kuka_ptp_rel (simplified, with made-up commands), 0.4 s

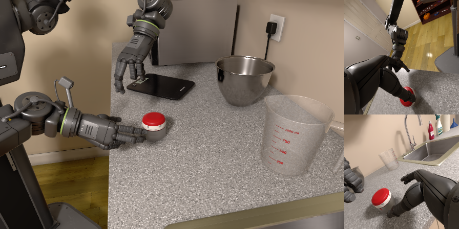R joints 61 19 -90 114 -1 -57 146, 454 157 978, 12 88 -45, 99 -15 -2, 80, tips 13 -7 104, 20 86 106, 5 86 105, -9 33 55, -18 33 50. L joints -23 134 7 117 -12 45 90, 403 233 1055, 0 0 -100, -3 100 0, 76, tips 13 5 105, 20 -84 106, 5 -84 106, -8 -34 55, -18 -33 50. Torso joints 739. Camera 801 -186 1299, -47 72 -51, 84 55 0

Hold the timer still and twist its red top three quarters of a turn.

END
